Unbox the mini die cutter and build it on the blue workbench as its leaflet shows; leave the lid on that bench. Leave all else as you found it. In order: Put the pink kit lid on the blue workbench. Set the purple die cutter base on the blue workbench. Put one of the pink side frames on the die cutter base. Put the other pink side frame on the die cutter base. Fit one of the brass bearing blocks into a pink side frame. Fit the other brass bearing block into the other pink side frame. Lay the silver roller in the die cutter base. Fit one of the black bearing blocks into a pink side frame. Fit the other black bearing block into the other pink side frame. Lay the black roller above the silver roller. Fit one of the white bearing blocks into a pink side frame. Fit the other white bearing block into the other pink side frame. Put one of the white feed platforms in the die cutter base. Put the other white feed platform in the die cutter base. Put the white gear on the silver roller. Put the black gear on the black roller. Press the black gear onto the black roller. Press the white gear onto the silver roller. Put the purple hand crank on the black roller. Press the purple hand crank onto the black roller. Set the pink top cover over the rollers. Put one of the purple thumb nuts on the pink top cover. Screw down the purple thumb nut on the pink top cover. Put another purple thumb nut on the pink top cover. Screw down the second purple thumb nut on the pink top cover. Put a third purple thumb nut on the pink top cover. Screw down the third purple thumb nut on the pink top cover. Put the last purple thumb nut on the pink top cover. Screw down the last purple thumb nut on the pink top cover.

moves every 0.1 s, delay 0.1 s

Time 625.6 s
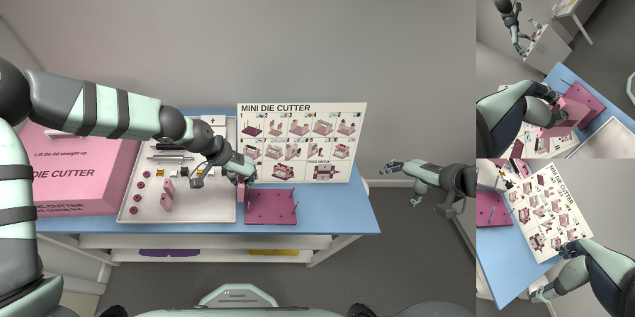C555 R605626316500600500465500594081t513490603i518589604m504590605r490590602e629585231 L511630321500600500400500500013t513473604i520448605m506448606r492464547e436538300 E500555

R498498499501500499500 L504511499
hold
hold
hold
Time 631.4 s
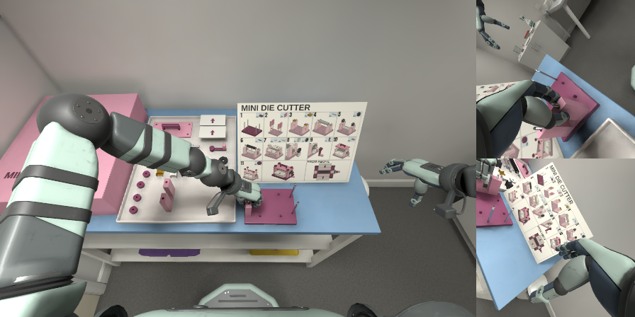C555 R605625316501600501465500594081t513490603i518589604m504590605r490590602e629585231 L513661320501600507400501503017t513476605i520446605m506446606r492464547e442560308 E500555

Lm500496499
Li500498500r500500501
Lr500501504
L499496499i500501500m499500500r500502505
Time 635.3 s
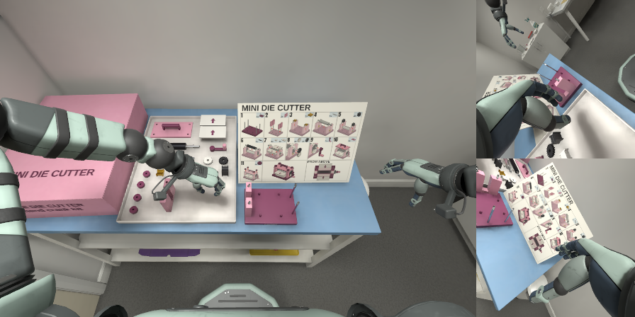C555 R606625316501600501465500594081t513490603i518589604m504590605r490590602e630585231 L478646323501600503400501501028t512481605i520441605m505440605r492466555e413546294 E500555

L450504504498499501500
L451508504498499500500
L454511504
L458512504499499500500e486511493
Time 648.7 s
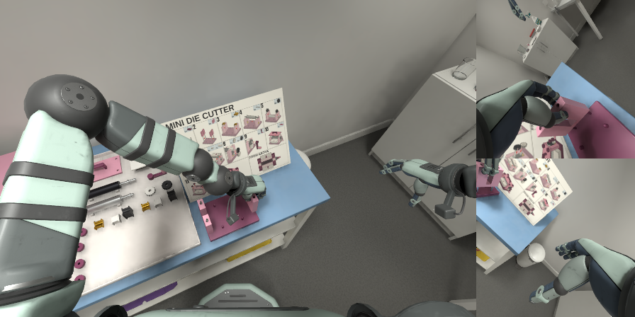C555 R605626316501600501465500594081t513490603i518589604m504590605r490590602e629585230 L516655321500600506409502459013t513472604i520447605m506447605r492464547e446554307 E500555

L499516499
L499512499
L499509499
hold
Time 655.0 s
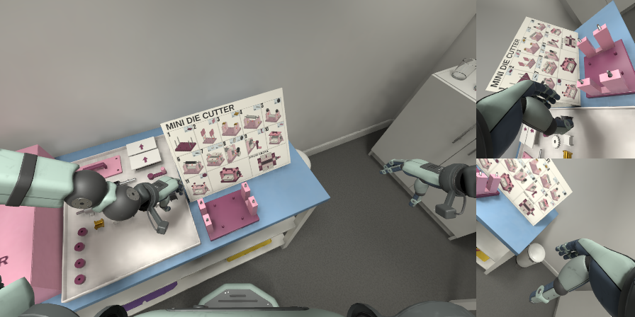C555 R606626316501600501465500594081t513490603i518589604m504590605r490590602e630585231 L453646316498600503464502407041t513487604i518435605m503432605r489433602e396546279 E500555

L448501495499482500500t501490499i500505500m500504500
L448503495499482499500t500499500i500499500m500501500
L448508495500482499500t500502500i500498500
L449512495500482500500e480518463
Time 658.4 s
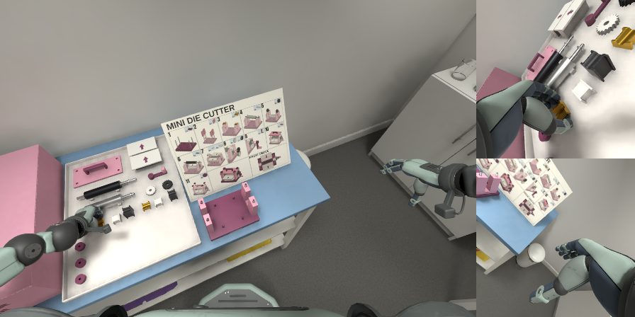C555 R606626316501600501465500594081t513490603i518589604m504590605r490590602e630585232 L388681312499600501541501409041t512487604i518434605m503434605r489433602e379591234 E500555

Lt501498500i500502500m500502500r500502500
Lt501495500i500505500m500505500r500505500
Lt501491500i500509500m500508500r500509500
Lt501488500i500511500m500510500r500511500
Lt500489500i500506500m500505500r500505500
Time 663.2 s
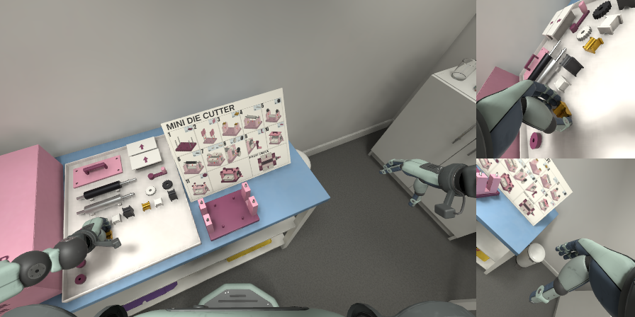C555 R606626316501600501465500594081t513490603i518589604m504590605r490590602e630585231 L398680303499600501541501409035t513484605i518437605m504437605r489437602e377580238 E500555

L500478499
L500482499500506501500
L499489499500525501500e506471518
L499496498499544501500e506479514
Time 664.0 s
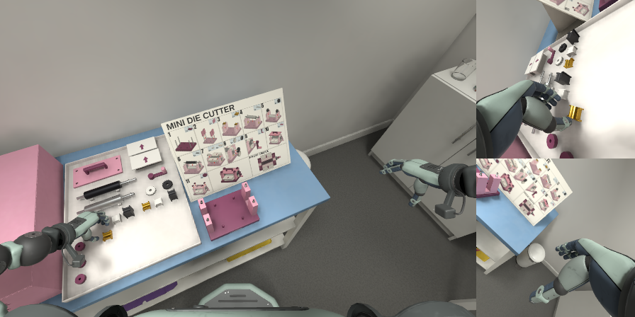C555 R606626316501600501465500594081t513490603i518589604m504590605r490590602e630585232 L398672303498600501459500409035t512484605i518437605m504437605r489437602e382559259 E500555

L500498499499552500500
L501499499499546500500
L501499499499527500500
hold
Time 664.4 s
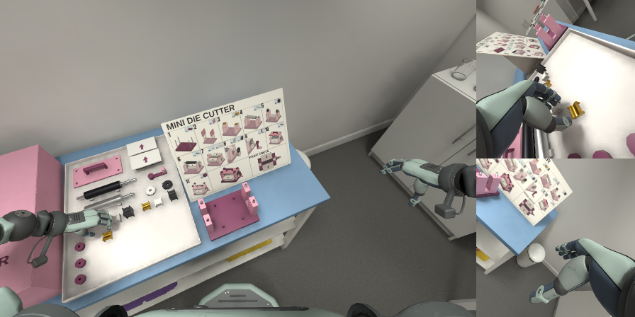C555 R606626316501600501465500594081t513490603i518589604m504590605r490590602e630585231 L398672303499600501410499457035t512484605i518437605m504437605r489437602e386560269 E500555

hold
hold
hold
hold
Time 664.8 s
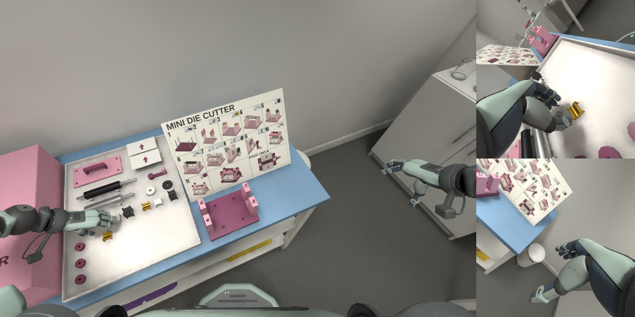C555 R606626316501600501465500594081t513490603i518589604m504590605r490590602e630585231 L398671303499600501409499459035t512484605i518437605m504437605r489437602e386560270 E500555

hold
hold
hold
hold
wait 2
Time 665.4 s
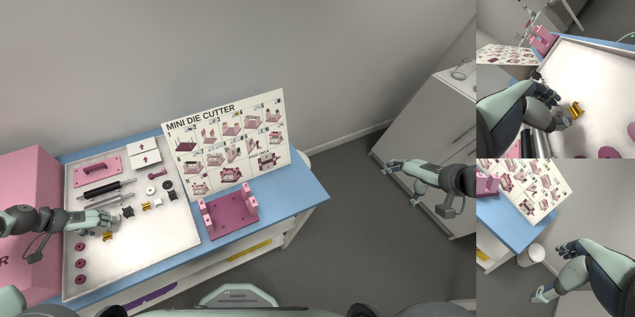C555 R606626316501600501465500594081t513490603i518589604m504590605r490590602e630585231 L398671303499600500409499459035t512484605i518437605m504437605r489437602e386560270 E500555

L502505496500503499500t500499500m500501500r500501500
L503511493500505498500i500501501
L502516494500504499500
L501517497i500501500
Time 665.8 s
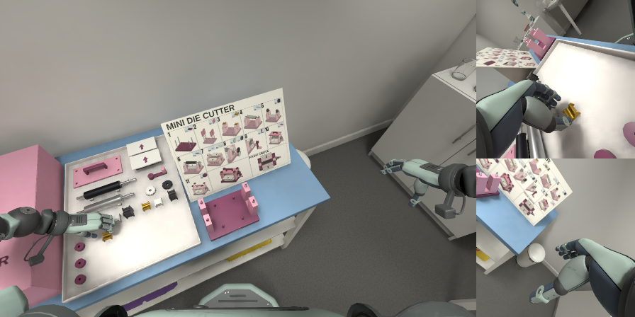C555 R606626316501600501465500594081t513490603i518589604m504590605r490590602e630585231 L399676301500600500407500463033t513483605i518437606m504438605r489438602e386564271 E500555

L501517498
L500515499
L500508499
hold
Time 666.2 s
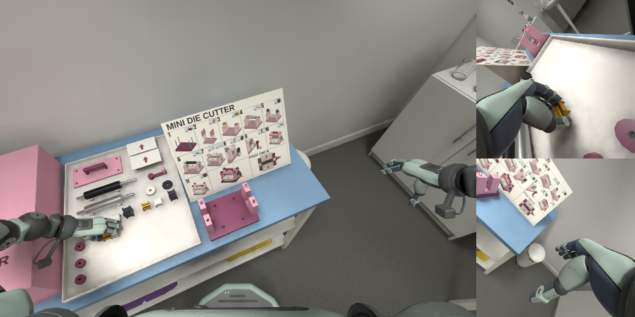C555 R606626316501600501465500594081t513490603i518589604m504590605r490590602e630585231 L399681301500600500407500463033t513484605i518438605m504438605r489438602e386569272 E500555

L500502499t500496500i500503500m500504500r500504500
Lt500495500i500504500m500505500r500506500
Li500504500m500505500
Lt500494500i500505500m500504500r500504500
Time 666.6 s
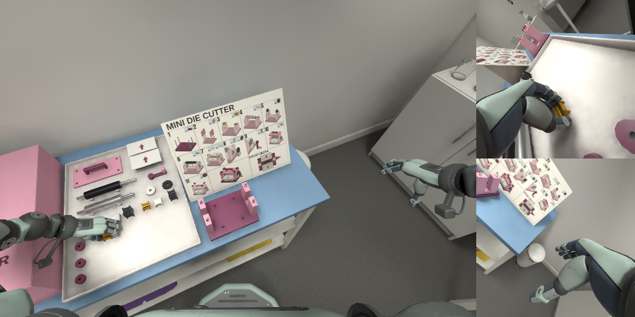C555 R606626316501600501465500594081t513490603i518589604m504590605r490590602e630585231 L398681301500600500407500463029t513483605i518441605m504443605r489443602e385569272 E500555

Lt500493500
Lt500496499i500501500m500501500
Lt500490498i500503499m500503499
Lt501485497i499506499m500504499
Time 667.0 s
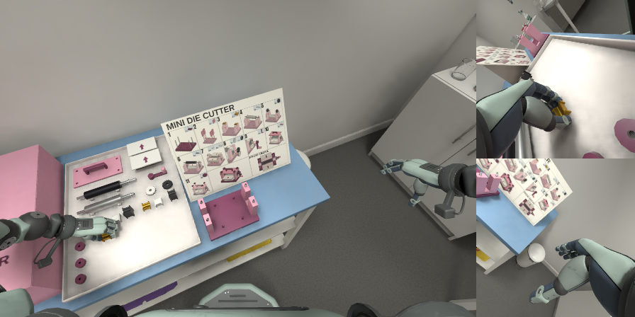C555 R606626316501600501465500594081t513490603i518589604m504590605r490590602e630585232 L398681301500600500407500463025t513482605i518444605m504445605r489445602e386569272 E500555

Lt501483496i499507498
Lm500504499r500506500
hold
hold
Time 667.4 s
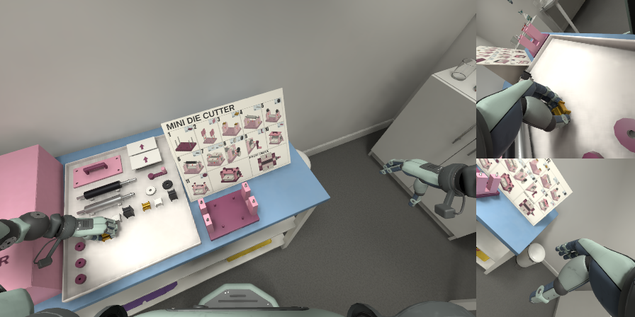C555 R606626316501600501465500594081t513490603i518589604m504590605r490590602e630585231 L398681301500600500407500463021t513479604i517446605m504446605r489449603e386569272 E500555

Li500506499
hold
L501497499
L500488499e498488494
L504479499t500488497i500507498m500505498
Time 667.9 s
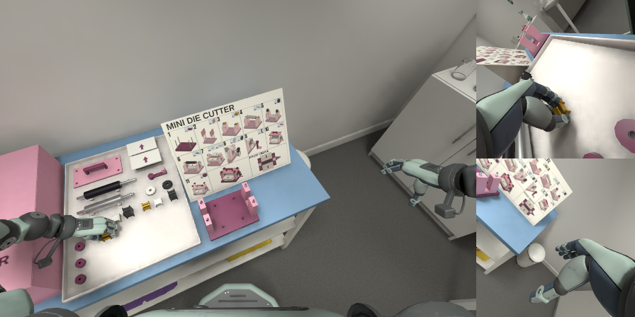C555 R606626316501600501465500594081t513490603i518589604m504590605r490590602e630585231 L399681301500600500407500463021t513478604i517445605m504446605r489451602e385567271 E500555

L514476500501500500500
L526478502502500501500t500489498i500506498
L539481504502499501500
L547483505502499501500
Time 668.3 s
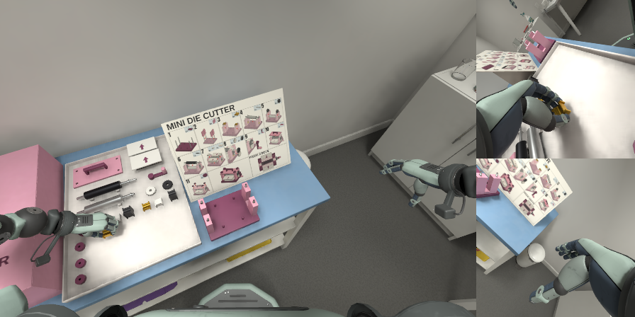C555 R606626316501600501465500594081t513490603i518589604m504590605r490590602e630585231 L407672302499600502407500463021t512479605i518446605m504446605r489451602e388557272 E500555

L550484506502500501500t501490498i500505499m500504499
L550484507502500501500t501491498i500504499e512485511
L550484506502499501500t500492498i500503499m500503499
L549483506503499500500t500494499i500502499m500503499
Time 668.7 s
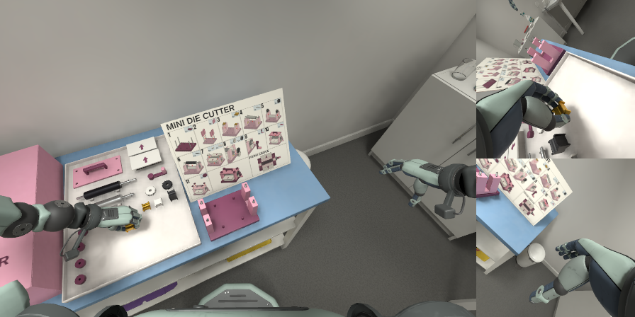C555 R606626316501600501465500594081t513490603i518589604m504590605r490590602e630585231 L428665304497600505407500462021t513479605i518445605m503446606r489451602e393550277 E500555

L549483505503499500500t500495499m500502499
L550483506i500504499m500504498
L550484506502500501500t500490498i500506499
L550484506503500501500t501487497i500507498m500505498
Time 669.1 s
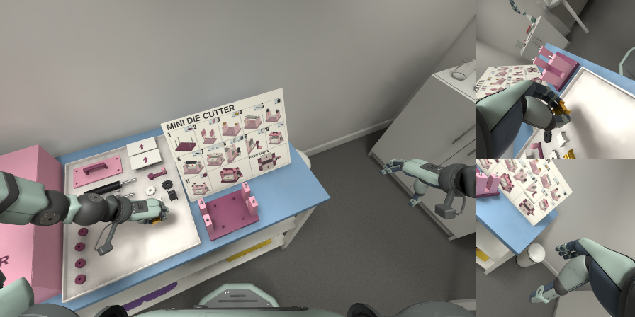C555 R606626316501600501465500594081t513490603i518589604m504590605r490590602e630585231 L450657307497600508408500461021t512479605i518445605m503446605r489451602e402545285 E500555

L549484506503499501500
L548484506502499501500m500506498r500501500
L546484505502500501500
L538490504502500500500
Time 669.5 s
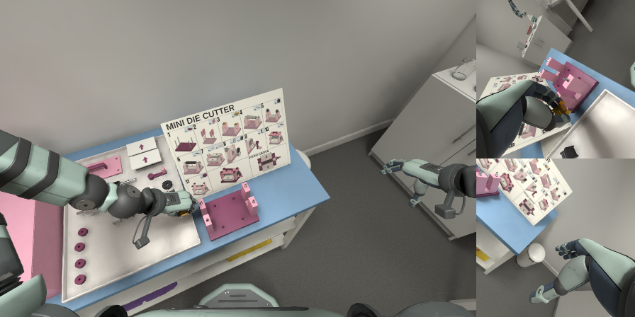C555 R606626316501600501465500594081t513490603i518589604m504590605r490590602e630585231 L471651310494599511408499461021t512479605i518446605m503446605r489451602e418540294 E500555

L523502502
L510509501501500500500m500505499
hold
Lt500489497i499506499
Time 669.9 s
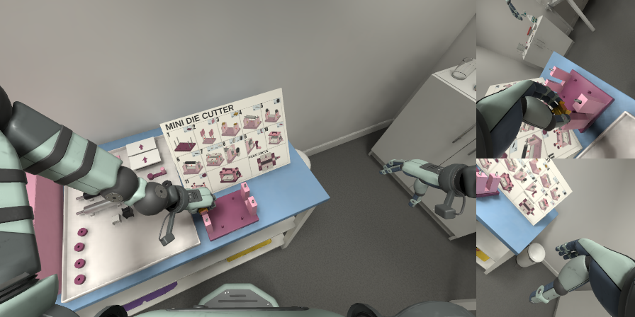C555 R605626316501600501465500594081t513490603i518589604m504590605r490590602e629585231 L480652311494599513408500461021t513479605i518446605m503446606r489452602e424542298 E500555

L499500499t500490497i499504499m501504498
Lt500492498
Lt500494499i500503500m501503499
Lt500493499i500504499m500504499
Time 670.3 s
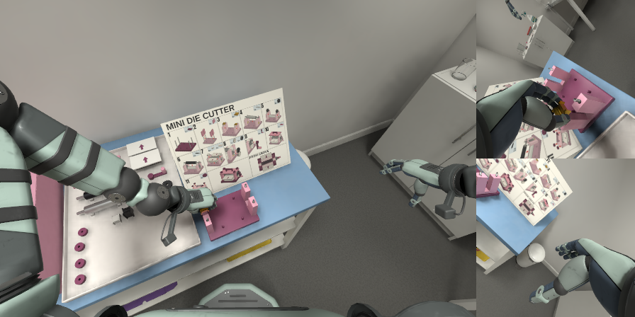C555 R606626316501600501465500594081t513490603i518589604m504590605r490590602e629585231 L480652311494599513408500461021t512479604i517445605m504446605r489452602e424542298 E500555

Lt500488497i500507498m500505498
Lt500490498i500505498
Lt500491498i500504499m500504498
Li500503499
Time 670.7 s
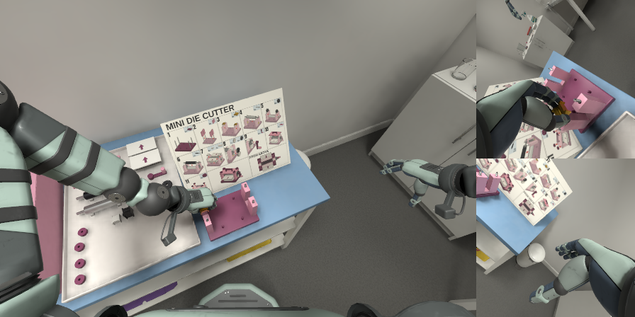C555 R606626316501600501465500594081t513490603i518589604m504590605r490590602e629585231 L480652311494599513408500461021t512479605i517446605m504446605r489452602e424542298 E500555

Li500504499
hold
Lt500490498i500505499m500505499
Lt501489498
Lm500505498
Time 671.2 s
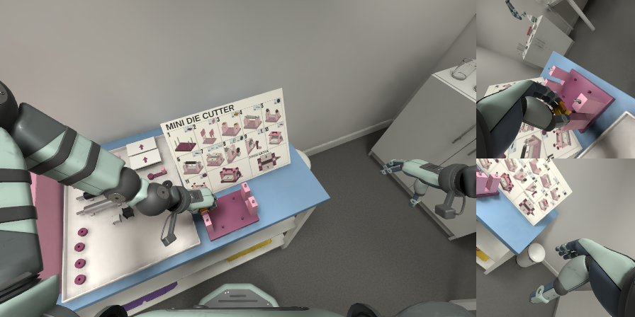C555 R606626316501600501465500594081t513490603i518589604m504590605r490590602e629585231 L480652311494599513408500461021t512479605i518445605m503446606r489452602e424542298 E500555

Lt500491498i500504499m500504498
L499502499t500493498i500503499
L498504499t500495499m500503499
L498505499i500502499
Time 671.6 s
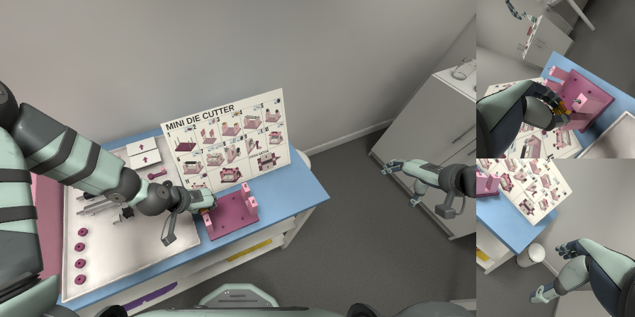C555 R606626316501600501465500594081t513490603i518589604m504590605r490590602e629585231 L480652311494599513408500461021t512479605i518445605m503446605r489452602e424543299 E500555

L498505499501501501500t500493499i500504499m500504499
L499505499t500490498i500505499
L499505499t500488497i500506499m501505498
L499505499
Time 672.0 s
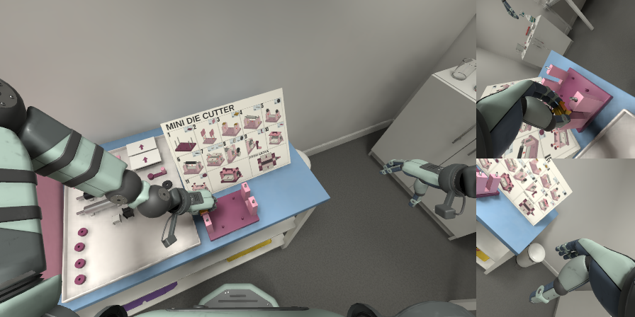C555 R606626316501600501465500594081t513490603i518589604m504590605r490590602e629585231 L480655311493599514408499462021t512479605i518445605m503446606r489452602e424545300 E500555

L498505499t500491498i500504499m500504498
L499504498t500494499i499503499
L500503497499501499500t500495499i499502499m500503499
L500502498496501498500
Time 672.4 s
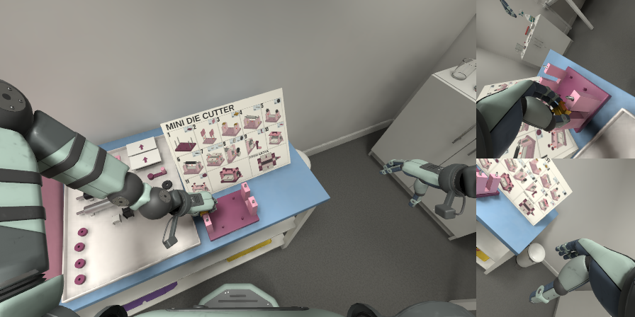C555 R606626316501600501465500594081t513490603i518589604m504590605r490590602e629585231 L480657311493599514408499462021t512479605i518445605m503446605r489452602e424547300 E500555

L498502500494500497500t500494499i500504499m500504499
L498502501493500497500t501490498i500505499m500505498
L498503501493500497500t501488498i500507499m500506498
L497504501495500498500i500506499
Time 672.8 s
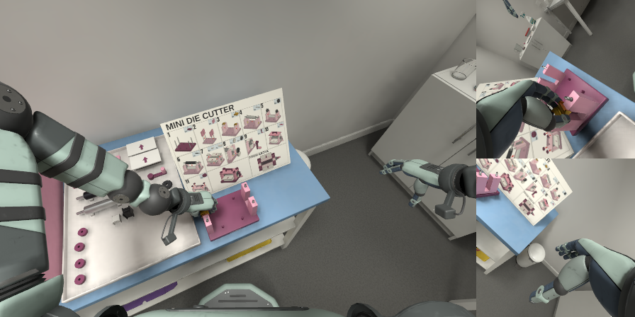C555 R606626316501600501465500594081t513490603i518589604m504590605r490590602e629585231 L480658311497600505407499462021t512479605i517445605m503446605r489452602e423548300 E500555

L498504500t501490498
L499499499500500500500t500493498i500503499m500504499r500499500
L498499498m500503499
Lt500493499
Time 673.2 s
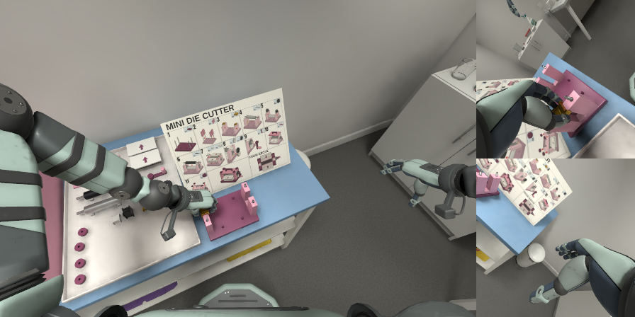C555 R605626316501600501465500594081t513490603i518589604m504590605r490590602e629585231 L480658312499600502407500463021t512479605i518446605m503446606r489452602e423548300 E500555

Li500503499
hold
hold
L499501499t500494498
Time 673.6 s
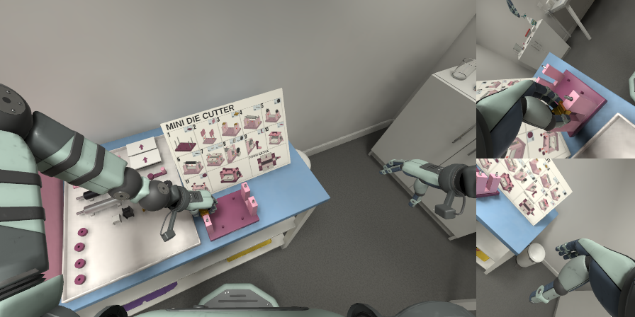C555 R606626316501600501465500594081t513490603i518589604m504590605r490590602e629585231 L480659311499600502407500462021t512479605i518445605m503446606r489451602e423548300 E500555

L498508499499499500500t500495499i500502500
L497517499t500496499m501503499
L496525498499500500500r500497501
L497526499i500501499m500502499
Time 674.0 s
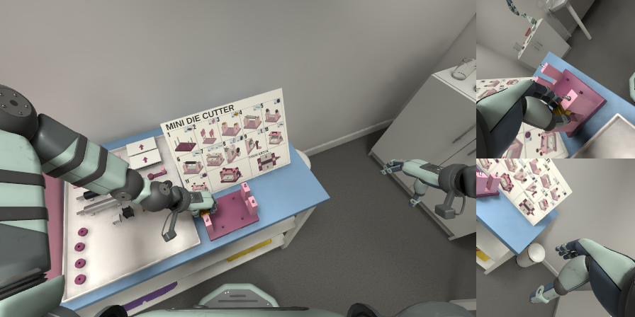C555 R605626316501600501465500594081t513490603i518589604m504590605r490590602e629585231 L479663312499600502408500462022t512480605i518445606m503446606r489449602e423554302 E500555

L497522499t501496499r500501500
L498518498r500501500
L498514498t501496499i500503500m500503499
L498510499t501492498i500506499m500505498r501503499
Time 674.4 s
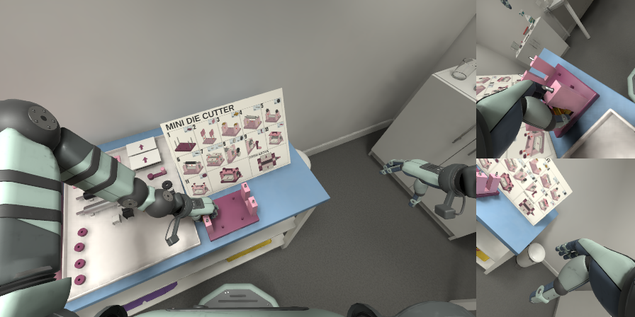C555 R605626316501600501465500594081t513490603i518589604m504590605r490590602e629585231 L479672311499600501408500462022t513479605i518444605m503445606r489448603e424561304 E500555

L498506499t501488497i499509498m501507498r501504498
Lt501487497
Lr500503499
Lm500506498r500502500
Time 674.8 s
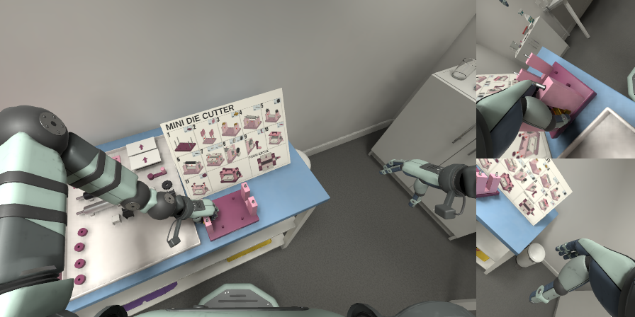C555 R605626316501600501465500594081t513490603i518589604m504590605r490590602e629585231 L479674311499600501408500462021t513479604i517445605m504446606r490449602e424563304 E500555

Lt501490498i500505499m500504499r500501500
Lt500496499i500502499m500502499
Lt500501500i500500499m501500500r500500499
Li500499500m500499500
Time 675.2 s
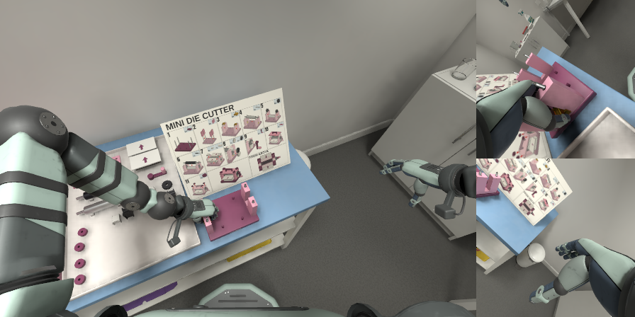C555 R605626316501600501465500594081t513490603i518589604m504590605r490590602e629585231 L479674311499600501408500462022t513479605i517444605m504445606r490448602e424563304 E500555

Lt500501500r500499500
Lt500501500i500499500m500499500
Lt500502500i500499500m500498500r500498500
Lt500503500i500497500m500497499r500496500
Lt500502500m500497499
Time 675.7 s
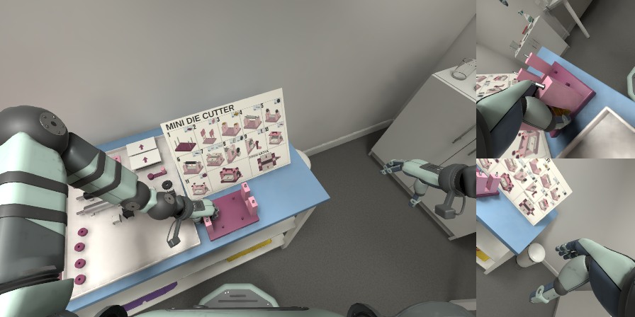C555 R605626316501600501465500594081t513490603i518589604m504590605r490590602e629585231 L479674311499600501408500462027t512481605i517442605m504442606r489446602e424563304 E500555

Lm500499500
Lm500499500r500496500
L500493499t500499500
L500485499r500497500
L499476499
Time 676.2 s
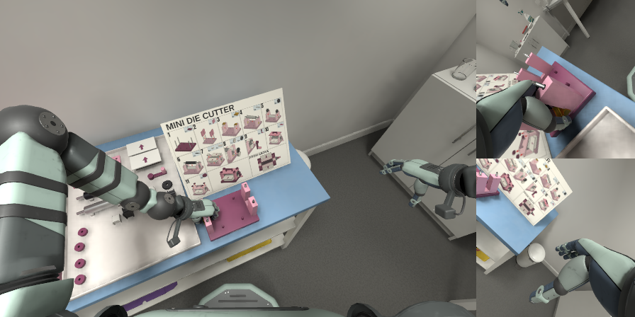C555 R606626316501600501465500594081t513490603i518589604m504590605r490590602e629585231 L479672311499600501408500462029t512482605i517440605m504440605r489441602e424560304 E500555

L499469498m499500500
L499465499
L499466499
L499471499
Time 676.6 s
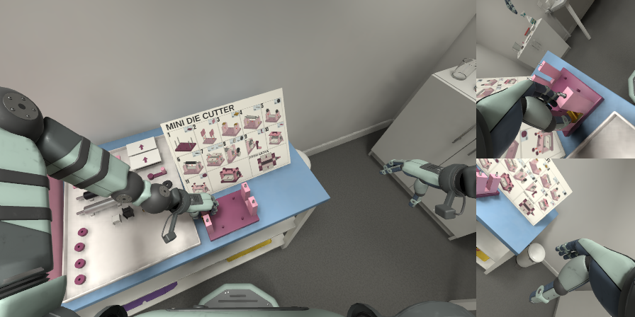C555 R606626316501600501465500594081t513490603i518589604m504590605r490590602e629585231 L479659311499600501408500462029t512481605i517440605m503440605r489440602e423547300 E500555

L499478499
L499487499
hold
hold
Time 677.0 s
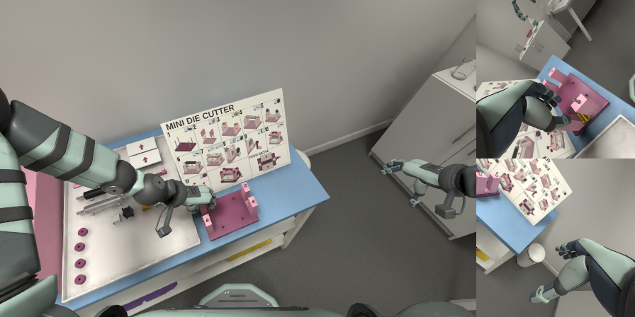C555 R606626316501600501465500594081t513490603i518589604m504590605r490590602e629585231 L479651312499600501407500462029t512481605i517440605m503440605r489440602e423541297 E500555

hold
hold
hold
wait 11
L495497500500496500500t500501500i500499500m500499500r500499500
